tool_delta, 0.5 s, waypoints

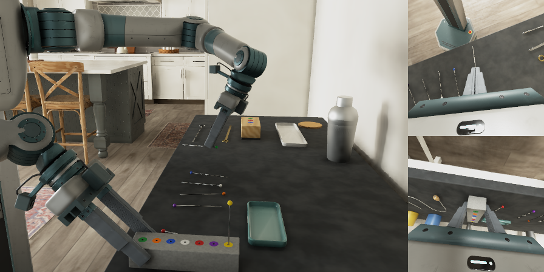R -99 342 527, 70 71 -7, 10 0 99, 50. L 18 301 991, -40 90 14, 32 0 95, 0. Camera 369, 0 27 96, 100 0 0

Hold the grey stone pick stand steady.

R500500500500501500490 L501484494496494508499
